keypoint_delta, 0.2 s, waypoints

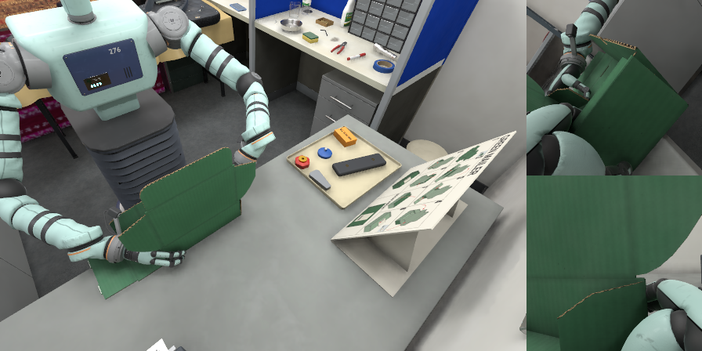R -203 646 314, 73 52 44, 64 -32 -70, 54, tips 17 5 101, 18 73 105, 3 72 105. L -84 646 484, -2 99 -13, 78 10 62, 12, tips 14 -38 102, 18 -62 105, 3 -64 104. Base. Camera 1484, 2 75 66, 100 -3 0

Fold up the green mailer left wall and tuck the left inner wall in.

R499508500496505502503500495t472495495i500500500m500500500 L502500500486499490506500505t502473486i499519496m500507499 B499500500
